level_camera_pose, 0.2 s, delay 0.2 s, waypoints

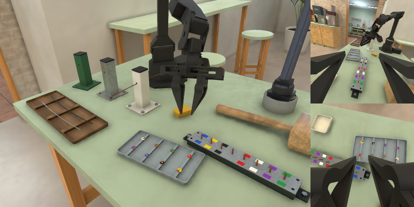R 63 292 472, -15 86 -48, -92 6 39, 24. L 314 215 295, -82 7 56, 55 -10 83, 66. Camera 419, -2 50 87, 100 5 0
R516573368485586452408506539024 L579554324418507556555490583066

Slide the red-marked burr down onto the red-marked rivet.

R518587365483594471414500550024
